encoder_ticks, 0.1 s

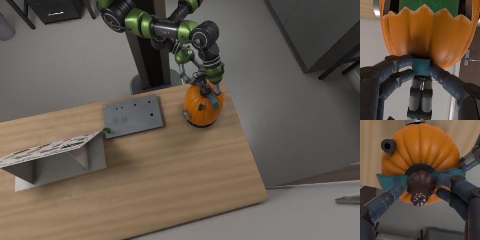R joints -49 21 84 -21 -70 -149, 481 190 254, 0 -1 -100, -95 -33 0, 46, tips 0 -32 145, 12 31 146, -12 31 147. L joints -53 -21 100 -71 -104 3, 406 160 217, 91 22 -34, -23 97 0, 18, tips 0 19 145, 12 -18 146, -12 -15 146. Torso joints 819. Base. Camera 851 -20 959, -35 9 -93, 23 97 1
1486,2288,3005,1814,1247,354,46,0,-32,145,12,31,146,-12,31,147,1449,1805,3185,1238,866,2083,18,0,19,145,12,-18,146,-12,-15,146,819,0,0,2048

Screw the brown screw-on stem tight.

1471,2306,2978,1729,1190,505,37,0,-29,145,12,26,146,-12,26,147,1452,1806,3184,1238,869,2080,3,0,8,142,12,-6,141,-12,-9,144,819,0,0,2048
